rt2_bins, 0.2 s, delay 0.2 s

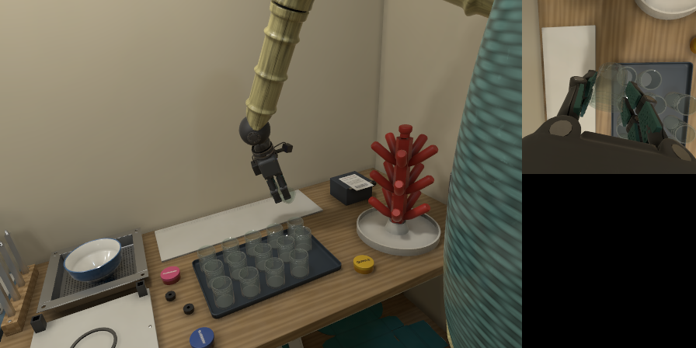R 763 -217 174, -1 -32 -95, -81 56 -19, 50. Camera 72 430 673, 70 -58 -42, -67 -74 -9

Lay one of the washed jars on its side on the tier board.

0 154 116 111 109 148 134 162
